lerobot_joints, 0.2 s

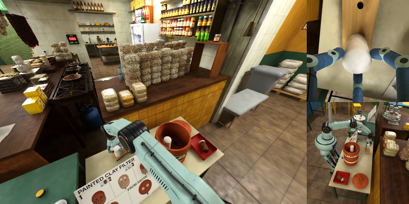R joints -25 68 54 -3 53 -149, 588 279 106, 0 0 -100, -100 8 0, 49, tips 0 -35 147, 28 16 146, -25 15 147. Torso joints 300. Base. Camera 52 177 889, 76 -31 -58, -38 -92 0
{"j1.pos": -24.6, "j2.pos": 67.9, "j3.pos": 54.1, "j4.pos": -3.4, "j5.pos": 52.7, "j6.pos": -148.8, "grip.pos": 34, "thumb_x.pos": 0.0, "thumb_y.pos": -35.3, "thumb_z.pos": 147.0, "index_x.pos": 27.9, "index_y.pos": 16.2, "index_z.pos": 146.4, "middle_x.pos": -25.4, "middle_y.pos": 14.6, "middle_z.pos": 146.7, "t1.pos": 300.0, "forward.pos": 0.0, "left.pos": 0.0, "turn_left.pos": 0.0}

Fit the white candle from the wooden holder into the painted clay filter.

{"j1.pos": -24.6, "j2.pos": 67.9, "j3.pos": 54.1, "j4.pos": -3.4, "j5.pos": 52.6, "j6.pos": -148.8, "grip.pos": 21, "thumb_x.pos": 0.0, "thumb_y.pos": -12.5, "thumb_z.pos": 139.0, "index_x.pos": 1.2, "index_y.pos": 1.0, "index_z.pos": 133.8, "middle_x.pos": -2.4, "middle_y.pos": 1.7, "middle_z.pos": 134.1, "t1.pos": 300.0, "forward.pos": 0.1, "left.pos": 0.2, "turn_left.pos": 0.0}
